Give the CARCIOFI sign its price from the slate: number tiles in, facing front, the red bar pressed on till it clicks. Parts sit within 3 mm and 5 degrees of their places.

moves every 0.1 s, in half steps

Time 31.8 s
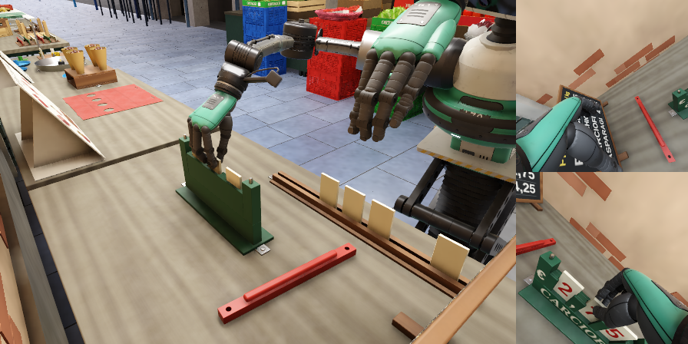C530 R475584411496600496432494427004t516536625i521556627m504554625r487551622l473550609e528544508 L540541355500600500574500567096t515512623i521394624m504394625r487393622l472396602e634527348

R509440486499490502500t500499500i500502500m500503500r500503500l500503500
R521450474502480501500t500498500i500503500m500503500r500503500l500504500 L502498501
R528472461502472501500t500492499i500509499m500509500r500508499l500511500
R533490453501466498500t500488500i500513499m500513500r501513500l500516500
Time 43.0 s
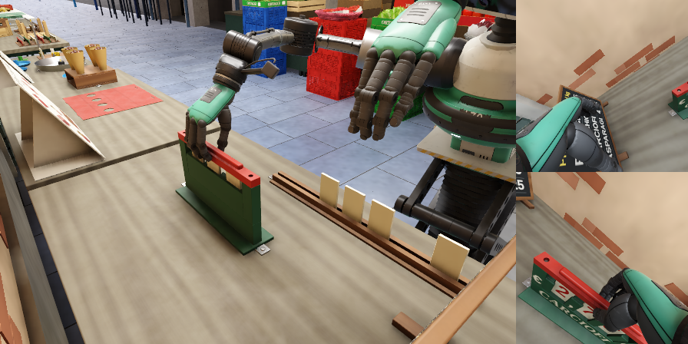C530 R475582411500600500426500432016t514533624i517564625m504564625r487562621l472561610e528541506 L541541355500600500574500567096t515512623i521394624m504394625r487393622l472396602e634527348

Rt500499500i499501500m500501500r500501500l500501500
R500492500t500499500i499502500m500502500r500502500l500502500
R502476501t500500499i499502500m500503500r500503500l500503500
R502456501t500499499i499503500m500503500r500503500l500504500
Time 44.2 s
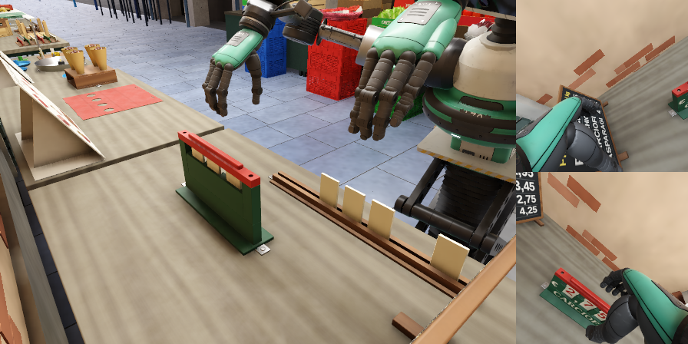C530 R490557415499600499426499433071t515504624i521591625m504590625r487589622l472590609e531535510 L541541355500600500574500567096t515512623i521394624m504394625r487393622l472396602e634527348

R518488505
R506496500
hold
hold
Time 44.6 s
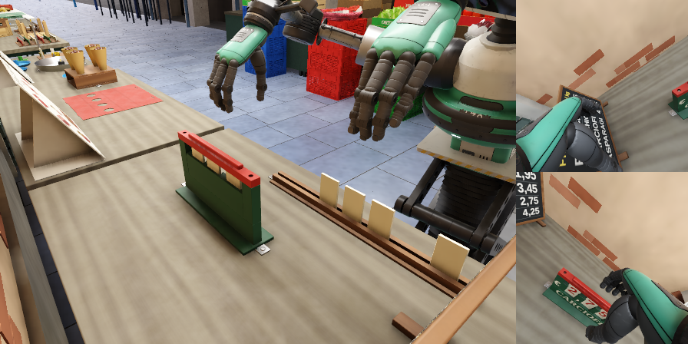C530 R492555416500600499426499433070t515504624i521589625m504590625r487589622l472591608e531534511 L541541355500600500574500567096t515512623i521394624m504394625r487393622l472396602e634527348

hold
hold
hold
hold
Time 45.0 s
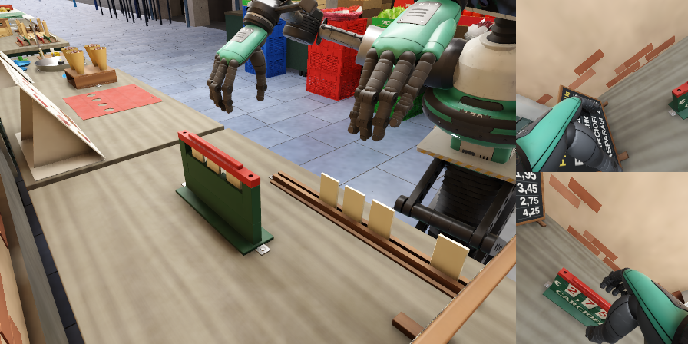C530 R492555416500600499426500433070t515504624i521589625m504590625r487589622l472591608e531534511 L541541355500600500574500567096t515512623i521394624m504394625r487393622l472396602e634527348

done
